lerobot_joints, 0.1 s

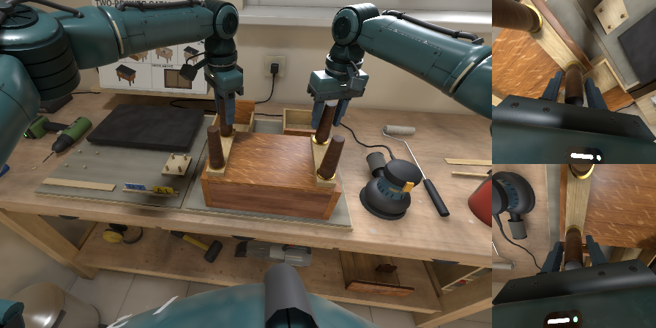R joints 93 15 -88 54 91 -94 -161, 600 -117 218, 0 0 -100, -34 94 0, 44. L joints 102 16 -107 56 107 -86 165, 598 132 218, 0 0 -100, 79 61 0, 44. Torso joints 491. Base. Head 8 45. Camera 110 11 541, 70 10 -71, 14 -99 0
{"right_j1.pos": 93.1, "right_j2.pos": 15.0, "right_j3.pos": -87.8, "right_j4.pos": 53.6, "right_j5.pos": 90.8, "right_j6.pos": -94.0, "right_j7.pos": -160.9, "right_grip.pos": 40, "left_j1.pos": 102.1, "left_j2.pos": 16.3, "left_j3.pos": -107.0, "left_j4.pos": 55.8, "left_j5.pos": 107.2, "left_j6.pos": -85.6, "left_j7.pos": 164.9, "left_grip.pos": 40, "t1.pos": 490.9, "forward.pos": 0.0, "left.pos": 0.0, "turn_left.pos": 0.0, "pan.pos": 7.9, "tilt.pos": 45.1}

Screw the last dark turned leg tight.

{"right_j1.pos": 92.9, "right_j2.pos": 14.8, "right_j3.pos": -87.2, "right_j4.pos": 53.6, "right_j5.pos": 90.0, "right_j6.pos": -94.4, "right_j7.pos": -144.0, "right_grip.pos": 5, "left_j1.pos": 101.2, "left_j2.pos": 16.3, "left_j3.pos": -105.1, "left_j4.pos": 55.4, "left_j5.pos": 105.7, "left_j6.pos": -86.7, "left_j7.pos": 148.1, "left_grip.pos": 3, "t1.pos": 490.8, "forward.pos": 0.0, "left.pos": 0.0, "turn_left.pos": 0.0, "pan.pos": 8.1, "tilt.pos": 45.1}
